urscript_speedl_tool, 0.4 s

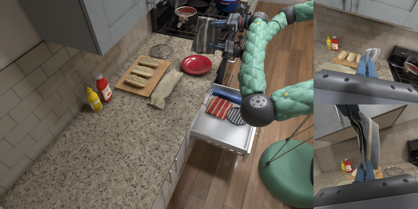R 253 686 996, -94 -21 28, 28 0 96, 4. L 249 561 998, -91 17 38, 38 0 92, 4. Base. Camera 1366, -6 76 64, 100 8 0

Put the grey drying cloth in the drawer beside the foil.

speedl(in_tool([0.002, 0.038, -0.009, 0.03, -0.04, -0.36]), a=5) # right
rq_move(255) # right
speedl(in_tool([-0.008, -0.005, 0.001, -0.03, -0.05, -0.23]), a=5) # left
rq_move(255) # left
set_base([0.000, 0.000, 0.000])
